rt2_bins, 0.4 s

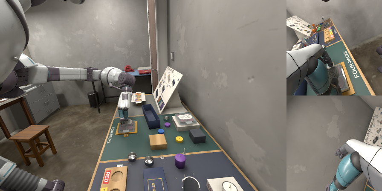R 712 -262 558, 85 52 -5, 50 -84 -21, 119, tips 21 -14 152, 30 130 154, 6 130 155. L 593 99 49, -13 -1 -99, 6 100 -2, 24, tips 24 -27 133, 25 -89 135, 8 -54 93. Camera 609 -574 438, 16 93 -34, 98 -20 -8

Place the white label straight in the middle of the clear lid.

0 128 128 128 128 128 128 0 128 128 128 128 128 128 128 128 128 129 127 119 121 115 129 203 128 128 128 128 128 128 128 128 128
